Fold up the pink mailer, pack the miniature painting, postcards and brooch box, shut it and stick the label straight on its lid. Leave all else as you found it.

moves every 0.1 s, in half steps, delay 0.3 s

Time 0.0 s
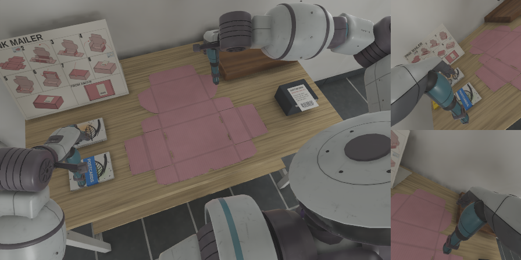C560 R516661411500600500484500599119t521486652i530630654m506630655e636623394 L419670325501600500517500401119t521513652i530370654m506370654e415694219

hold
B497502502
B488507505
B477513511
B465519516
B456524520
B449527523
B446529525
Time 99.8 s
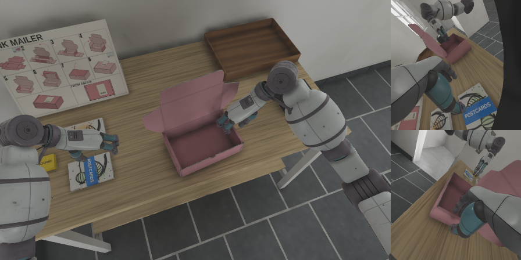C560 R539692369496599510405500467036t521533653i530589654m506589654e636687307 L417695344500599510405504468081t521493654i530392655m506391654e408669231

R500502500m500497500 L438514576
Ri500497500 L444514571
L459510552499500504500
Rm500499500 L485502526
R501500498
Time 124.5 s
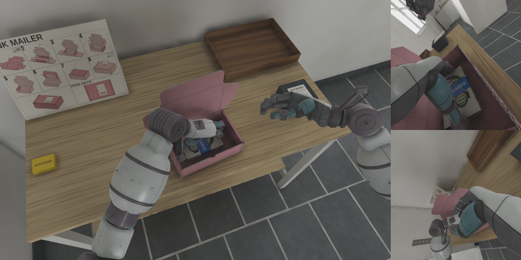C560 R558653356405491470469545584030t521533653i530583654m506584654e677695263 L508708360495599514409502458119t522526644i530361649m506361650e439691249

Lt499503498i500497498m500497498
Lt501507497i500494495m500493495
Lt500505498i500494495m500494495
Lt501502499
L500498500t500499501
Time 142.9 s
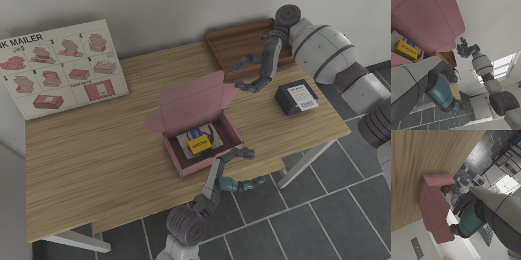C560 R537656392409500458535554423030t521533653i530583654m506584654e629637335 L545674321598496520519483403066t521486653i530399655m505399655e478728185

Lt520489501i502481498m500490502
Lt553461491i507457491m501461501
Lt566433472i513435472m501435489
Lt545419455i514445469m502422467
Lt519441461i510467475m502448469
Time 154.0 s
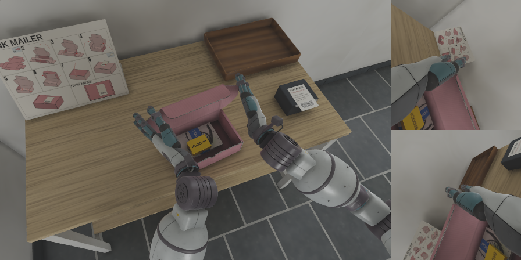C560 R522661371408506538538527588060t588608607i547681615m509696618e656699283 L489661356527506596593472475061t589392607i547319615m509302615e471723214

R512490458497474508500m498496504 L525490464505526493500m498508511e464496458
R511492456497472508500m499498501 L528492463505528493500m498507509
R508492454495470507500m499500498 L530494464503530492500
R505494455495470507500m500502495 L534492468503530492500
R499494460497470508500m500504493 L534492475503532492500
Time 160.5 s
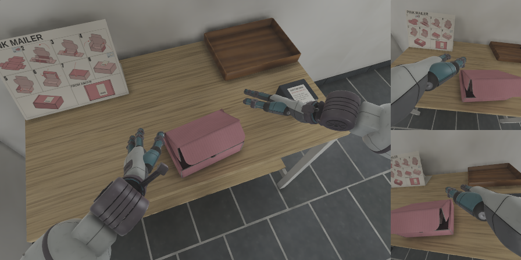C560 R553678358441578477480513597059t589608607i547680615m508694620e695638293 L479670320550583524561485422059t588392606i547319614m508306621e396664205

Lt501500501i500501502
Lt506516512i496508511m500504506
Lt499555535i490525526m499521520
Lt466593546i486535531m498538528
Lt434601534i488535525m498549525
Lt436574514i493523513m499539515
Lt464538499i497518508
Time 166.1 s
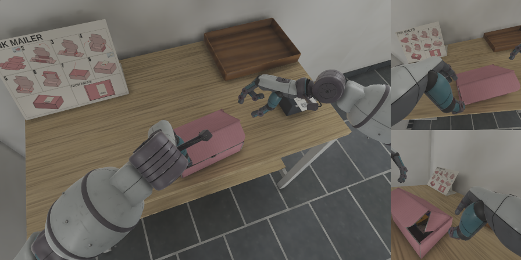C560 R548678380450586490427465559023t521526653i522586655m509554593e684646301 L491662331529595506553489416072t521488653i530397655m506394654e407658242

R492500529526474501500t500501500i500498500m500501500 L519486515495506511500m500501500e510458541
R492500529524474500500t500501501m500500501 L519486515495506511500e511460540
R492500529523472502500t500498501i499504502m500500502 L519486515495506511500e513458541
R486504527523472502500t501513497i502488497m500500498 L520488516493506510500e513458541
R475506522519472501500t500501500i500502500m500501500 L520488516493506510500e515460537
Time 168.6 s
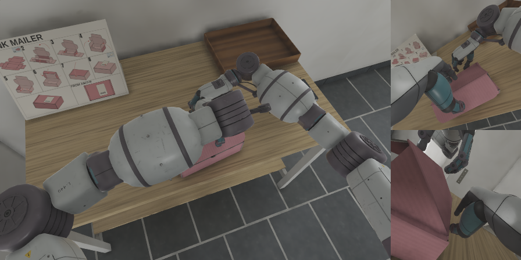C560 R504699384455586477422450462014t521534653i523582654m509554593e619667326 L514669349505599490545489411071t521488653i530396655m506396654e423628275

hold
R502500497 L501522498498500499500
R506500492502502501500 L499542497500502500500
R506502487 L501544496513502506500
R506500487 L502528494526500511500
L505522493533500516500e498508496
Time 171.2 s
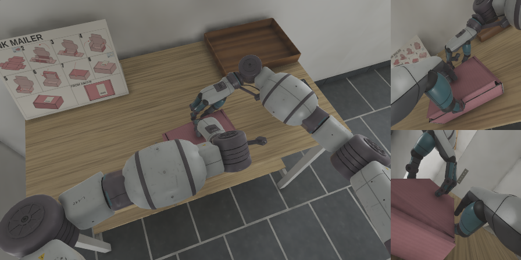C560 R505700381455586478422450462014t521534654i523582654m509554593e622669324 L515692349498600504544504410067t522484653i530399655m505395654e423640272

hold
Li501496500
L500512500i501496500
Rt501500499 Lt500501500
Li500495500m500500501
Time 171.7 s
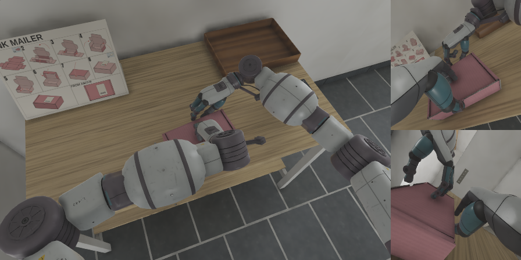C560 R505699381455586478422450462014t521534654i523582654m509554593e622669324 L515693348499600502545502411070t522487653i530398654m506396654e423640272

R498490513 L500498500
R496470531500498500500 L501472503
R507450536501500498500e488462524 L496456502496504499500t500496500i500506500m500503500
R529438528502504497500e520462516 L490462500498516499500t500492500i500511500m500507500
R549446517502512494500e554474503 L482478497500526500500t500489500i500513500m500510500
R547464506501522491500 L478486500500532500500t500489500i500511500m500511500
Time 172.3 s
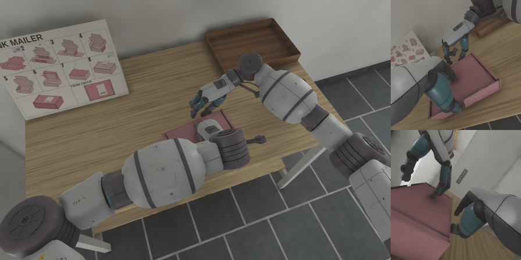C560 R505695385455586478423449462014t522534653i523582654m509554593e620664327 L515689348500600501544501410073t521488653i530393654m506396655e422638272

R543480501502530490500 L476494500498534499500t500490500i500511500m500511500e457482460
R540486499504534488500 L474496502499534497500t500491500i500511500m500511500e458480459
R541488497504534488500 L473496501501536498500t500491500i500511500m500511500
R541486497502534490500 L473496501501536498500t500491500i500511500m500511500
R540484499502534490500 L474496499501534498500t500490500i500505500m500506500
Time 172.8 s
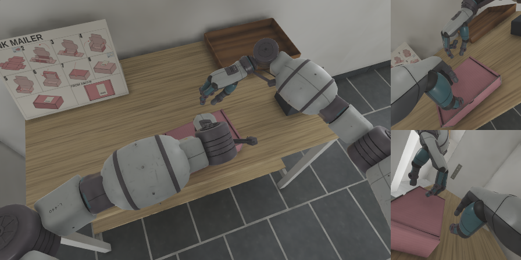C560 R517685389459590488413457476014t522534653i523582654m509554593e639660325 L510685348499600500519500402043t522474653i530411654m506410655e412633263

R540486499504534488500 L474496502500534500500t500497500i500504500m500505500
R540488499504534488500 L474496502498536499500t500497500i500502500
R539486500504534488500e557458484 L474496502498536499500e474482467
R537486499502532487500 L474496499499534497500t500495499i500504499m500502499e479480471
R540486499504534488500 L476496500501534498500t500498500i500501500m500501500
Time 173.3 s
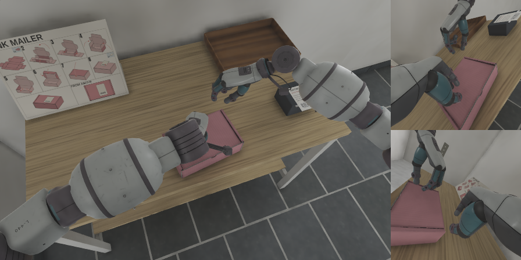C560 R528681389468595503405468504014t522534653i523582654m509554593e658653319 L503684348499600500486500401020t522463653i530423655m506422655e404630253

R540488499504534488500 L473496501500536500500
R539486500502534487500 L474496502498536499500i500498500
R536486501502534487500 L473496503498534499500i500499500
R537488499504534488500 L474498502500534500500
R537486499504534488500 L474496502500536500500
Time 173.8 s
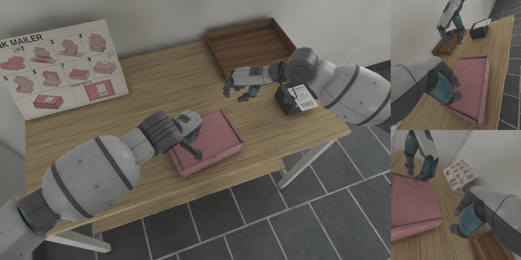C560 R539678390482597513408478534014t522534653i523582654m509554593e669643315 L496682348499600500454500411015t522460653i530425654m506424655e399626246

R539486500503534485500 L474496502498536499500
R539488500505532486500 L474496502499534497500e498498496
R542490500505532489500 L474496502501534498500
R547492496507530493500 L474496502500536500500
R551496489512528496500e530490477 L476496500499536502500
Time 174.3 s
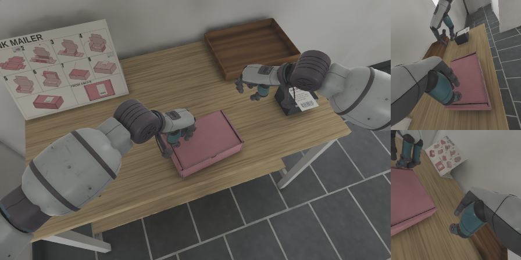C560 R550674390499598519421487561014t522534653i523582654m509554593e674639313 L489681349500600500428500431016t522460653i530424654m506424655e398626244

R559504485516526501500e545490463 L480496501500528500500
R567508481520522506500
R571514474525520510500
R575516469528518512500 L503498499499500502500
R578518469529516515500
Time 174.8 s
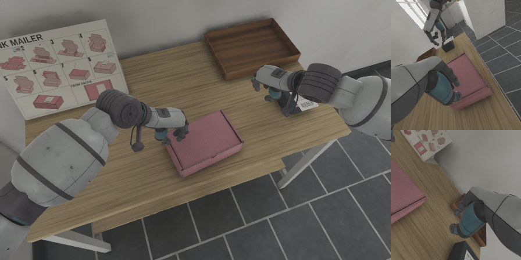C560 R565673389507596529440481578014t522534653i523582654m509554593e685637304 L483680349501600500411501454016t522460653i530424654m506424655e398627244

R577518470529516515500 L500500500
R577518470529516515500
R577520470530516513500
R577520470530516513500
R575520472529516515500
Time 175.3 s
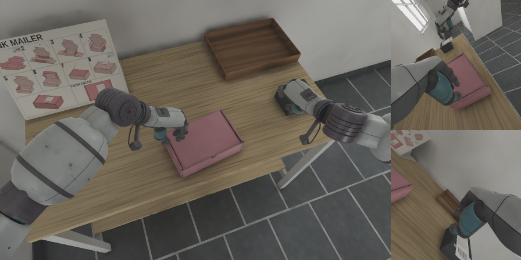C560 R585677382501586551458454578014t522534653i523582654m509554593e703631283 L483680349500600500411500455016t522460653i530424654m506424655e398627245

R575522472529516515500
R575522472528518512500
R573522475529516515500
R568524479529514515500
R557524488527510517500
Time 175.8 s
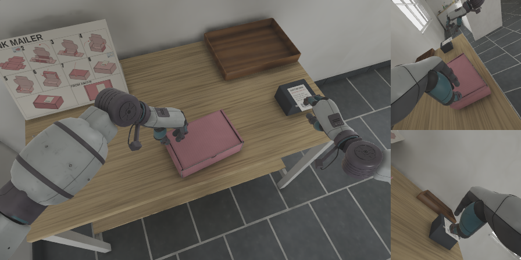C560 R605681374499569572477429567014t522534653i523582654m509554593e711621270 L483680349500600500411500455016t522460653i530424654m506424655e398627245

R536528501526502518500
R518530513525494520500
R506532519524488522500
R501530523524486522500
R500530522524486522500
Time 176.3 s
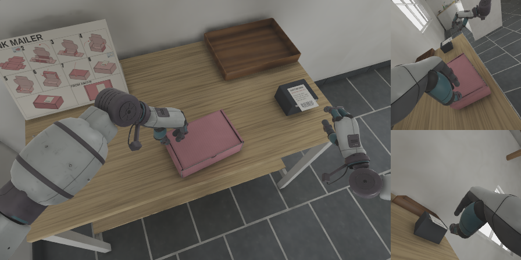C560 R619686371494548587494413548014t522534653i523582654m509554593e712624268 L483680349500600500411500455016t522460653i530424654m506424655e398627245

R498530523524484522500e479558520
R498532523524484522500
R497522518519488518500
R499514509
hold
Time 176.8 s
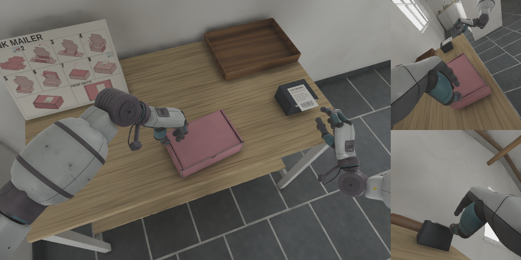C560 R618692377473525593508404528014t522534653i523582654m509554593e707639272 L483680349500600500411500455016t522460653i530424654m506424655e398627245

R501498498500500500500
hold
R500500500
hold
hold
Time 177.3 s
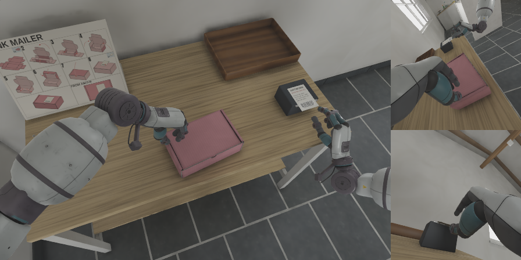C560 R617694379468517593513403522014t522534653i523582654m509554593e706642273 L483680349500600500411500455016t522460653i530424654m506424655e398627245

R498500499 L497502501
hold
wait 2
R496504517
R490508532
R488508535
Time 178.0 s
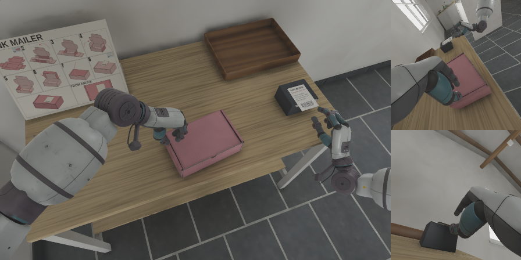C560 R617695379468517593513403522014t522534653i523582654m509554593e706642273 L483680349500600500411500455016t522460653i530424654m506424655e398627245

R489504529
R490504525
R493504524
R497502515
R498500506
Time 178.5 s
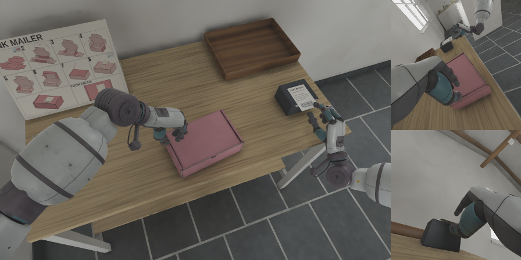C560 R614696386468517593513403522014t522534653i523582654m509554593e703648276 L483680349500600500411500455016t522460653i530424654m506424655e398627245

hold
Rt500502500i500498500
Rt500503500i500497500
Ri500497500
Rt499503500i500496500
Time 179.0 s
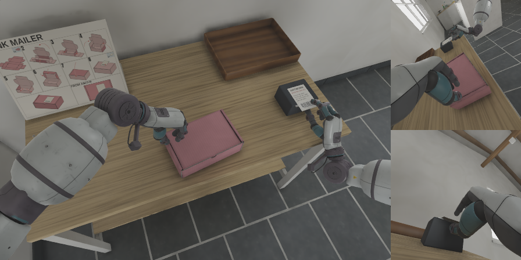C560 R614696389468517593513403522014t522534653i523582654m509554593e702649277 L483680349500600500411500455016t522460653i530424654m506424655e398627245

hold
Rt500502500i501496500
Rt500503500i500496500
Ri500496500
Rt500503500i500496500
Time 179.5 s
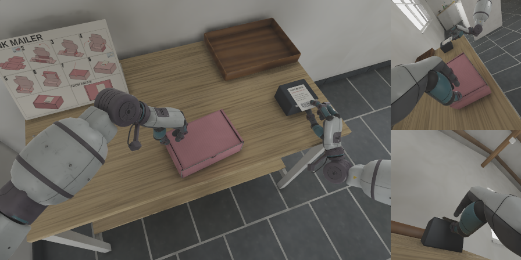C560 R614696389468517593513403522007t521538653i524577655m509554593e702649277 L483680349500600500411500455016t522460653i530424654m506424655e398627245

Rt500503500i500496500
Ri500496500
Rt500503500i500496500
Rt500503500i501496500
Ri501496500
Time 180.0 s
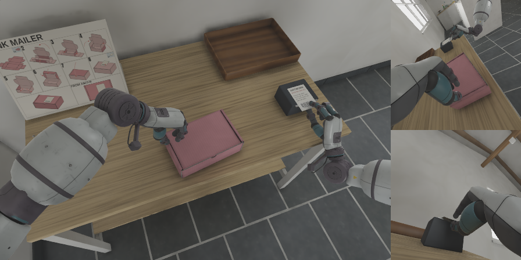C560 R614696389468517593513403522000t521542653i524571655m509554593e702649277 L483680349500600500411500455016t522460653i530424654m506424655e398627245

Rt500503500i501496500
Rt500503500i500497500
hold
Rt500503500
R500500500t500504500i500499500
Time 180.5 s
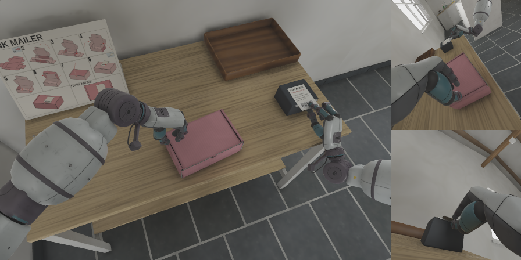C560 R614696389468517593513403522000t522546653i525566655m509554593e702649277 L483680349500600500411500455016t522460653i530424654m506424655e398627245

hold
R500500500t500504500i500499500
Rt500502499i501495498m500500499
Rt500505498i501491497m500500496
Rt500506498m500499496
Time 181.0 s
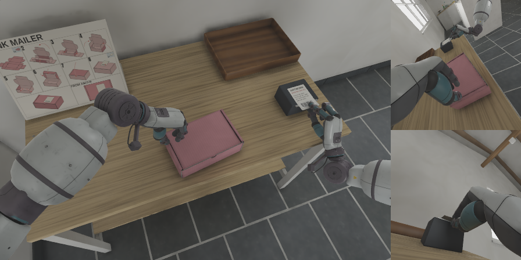C560 R614696389468517593513403522000t522548653i525567656m509554593e702649276 L483680349500600500411500455016t522460653i530424654m506424655e398627245

Rm500499496
Ri501492498m500500496
Rm500500496
Rm500500496
Rt501507498m500500496
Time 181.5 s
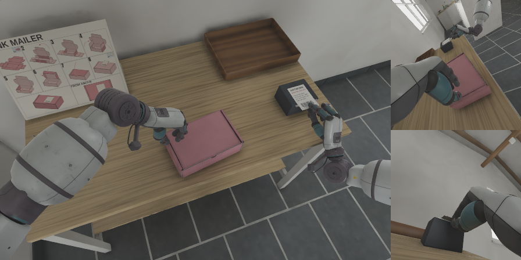C560 R614696389468517593513403522000t521548653i525565655m509554588e702649276 L483680349500600500411500455016t522460653i530424654m506424655e398627245

R501492498m500500496
R502480494m500500496
R502460490m500500497
R503436485t501506498i501495498m500501498
R493430483t500503499i500497499
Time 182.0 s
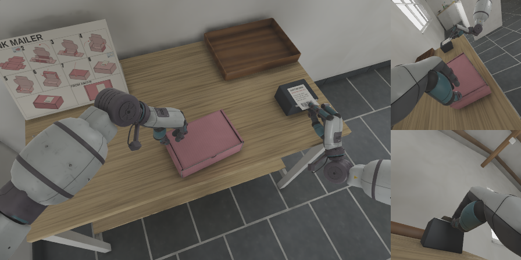C560 R614695389468517593513403522000t522548653i525564655m509554582e703647276 L483680349500600500411500455016t522460653i530424654m506424655e398627245

R472444481500498500500i500498499m500501502
R447466478m500500503e497496508
R425484472502496501500m500500504
R411498467
R407502465500496500500
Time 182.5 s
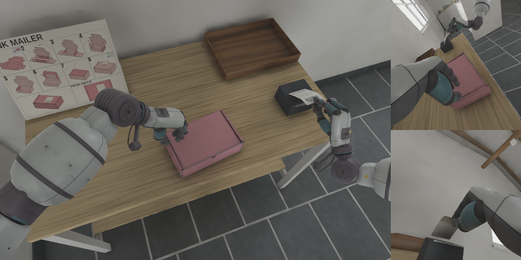C560 R608680384468518593512403523000t521549653i525565655m509555582e706640275 L483680349500600500411500455016t522460653i530424654m506424655e398627245

R407500465500496500500
R406502464500496500500e465552522
R406504464500494500500e461552524
R405502466e460554523
R407504465500496500500
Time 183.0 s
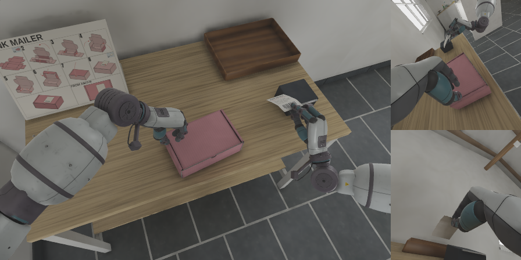C560 R584680374465517592512403523000t521549653i525566655m509555584e698653280 L483680349500600500411500455016t522460653i530424654m506424655e398627245

R407500465500494500500
R407502465
R406502467500496500500e444558522
R405502466500494500500e440554524
R407500465e437554520
